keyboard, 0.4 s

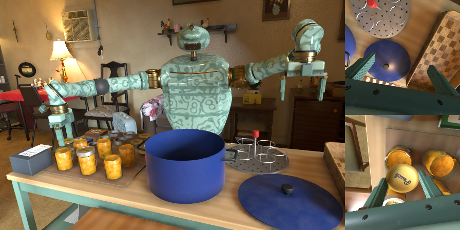R -466 362 942, 1 100 0, 4 0 100, 64. L 439 199 827, 0 100 0, 97 0 -23, 110. Base. Camera 1282, -1 28 96, 100 5 0

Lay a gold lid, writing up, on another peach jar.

R> a19 f19 x9
